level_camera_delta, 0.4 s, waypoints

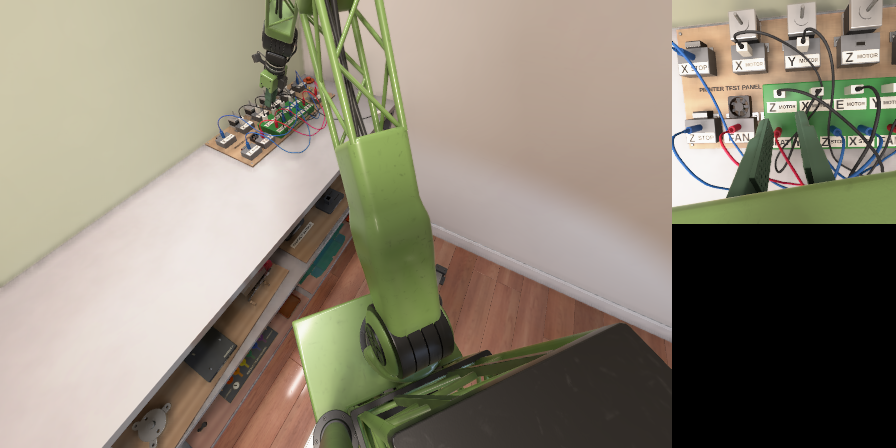R -253 514 917, -34 93 13, 34 -1 94, 27. Base. Head -20 55. Camera 632, 0 82 57, 100 0 0

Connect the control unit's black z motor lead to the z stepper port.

R608474515492465463500 B500500500 E500500
